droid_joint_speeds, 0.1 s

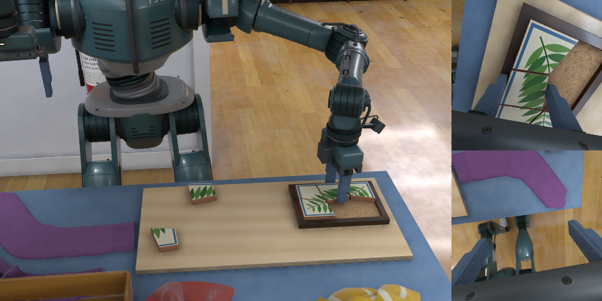R joints 118 56 -91 116 -65 103 -117, 366 -226 270, 0 0 -100, 0 -100 0, 110. L joints 57 63 -58 91 76 -93 116, 469 396 39, 0 0 -100, 100 4 0, 54. Torso joints 376. Base. Camera 1341 16 738, -83 14 -55, 17 99 -1

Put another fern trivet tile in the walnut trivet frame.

[0.00, 0.00, 0.00, 0.00, 0.00, 0.00, 0.00, 0.00, 0.00, 0.00, 0.00, 0.00, 0.00, 0.00, 0.00, 0.37, 0.000, 0.000, 0.000, 0.00]
